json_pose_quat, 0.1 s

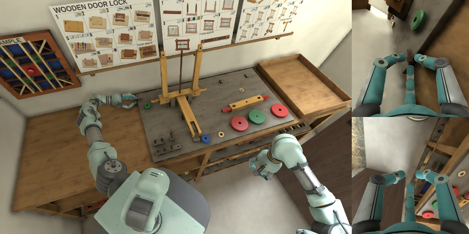R 475 -229 986, 1 0 -100, 72 70 0, 28, tips 0 -22 147, 19 11 146, -19 11 146. L 494 619 831, 77 -55 -32, -63 -61 -48, 22, tips 0 19 146, 17 -9 147, -17 -10 146. Base. Camera 34 -72 1780, 46 33 -83, 60 -80 2
{"right": {"position": [0.475, -0.229, 0.986], "rotation": [0.005, 0.388, 0.922, 0.000], "gripper": 0.028, "thumb": [0.000, -0.022, 0.147], "index": [0.019, 0.011, 0.146], "middle": [-0.019, 0.011, 0.146]}, "left": {"position": [0.494, 0.619, 0.831], "rotation": [0.028, 0.682, -0.441, 0.584], "gripper": 0.022, "thumb": [0.000, 0.019, 0.146], "index": [0.017, -0.009, 0.147], "middle": [-0.017, -0.010, 0.146]}, "base": [0.000, 0.000, 0.000]}

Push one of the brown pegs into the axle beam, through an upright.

{"right": {"position": [0.474, -0.229, 0.986], "thumb": [0.000, -0.022, 0.146]}, "left": {"position": [0.497, 0.617, 0.831], "index": [0.016, -0.009, 0.146], "middle": [-0.016, -0.009, 0.146]}}
